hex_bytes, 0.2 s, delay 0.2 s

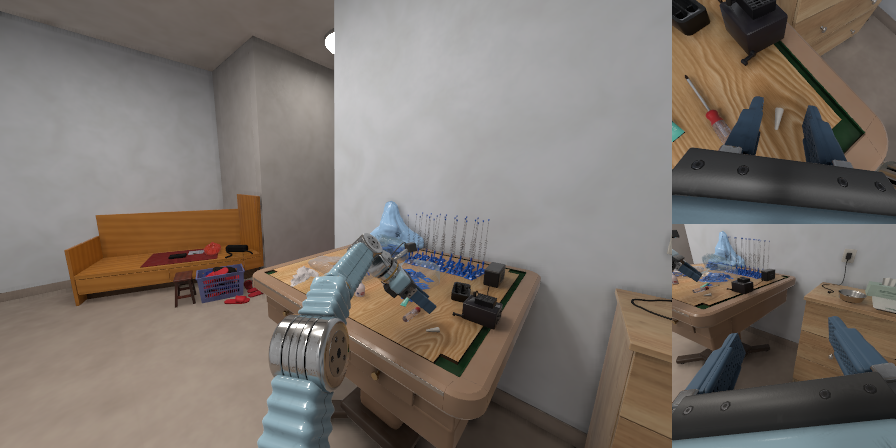R 425 251 -33, 33 7 94, 92 -26 -30, 94. L 245 330 615, 76 65 -2, -3 0 -100, 45. Camera 421, 0 18 98, 100 0 0

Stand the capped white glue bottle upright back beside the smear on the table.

done
